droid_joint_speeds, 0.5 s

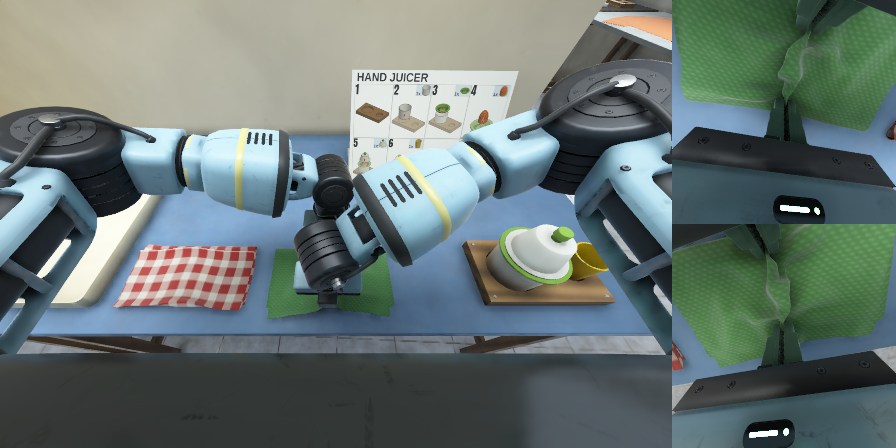R joints 125 6 -115 117 -100 68 -66, 352 13 28, 11 -1 -99, -2 -100 0, 4. L joints 118 12 -108 94 94 -73 -99, 449 9 26, -8 0 -100, 0 100 0, 3. Torso joints 401. Base. Head 0 54. Camera 189 0 495, 59 0 -81, 0 -100 0

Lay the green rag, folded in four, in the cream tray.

[0.27, 0.15, 0.26, 0.14, 0.36, 0.16, -0.12, 0.95, 0.25, 0.00, 0.17, 0.05, 0.25, -0.20, 0.02, 0.99, 0.000, 0.000, 0.000, 0.000, 0.00, 0.00]
